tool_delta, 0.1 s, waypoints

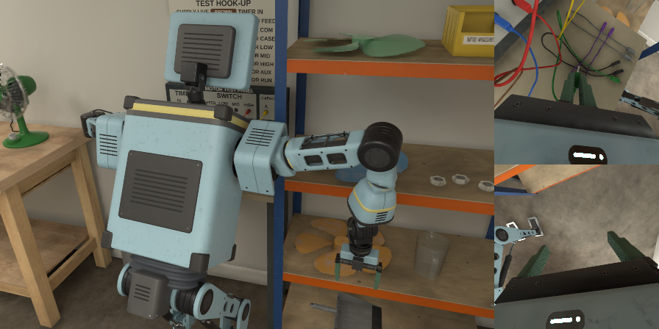R 329 898 965, 1 100 -1, 93 -1 -37, 110. L -187 683 1553, 67 74 6, 10 -1 -99, 11. Base. Camera 1611, -1 44 90, 100 3 0

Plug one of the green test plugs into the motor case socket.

R500500500500500500500 L502478497525500473489 B500500500
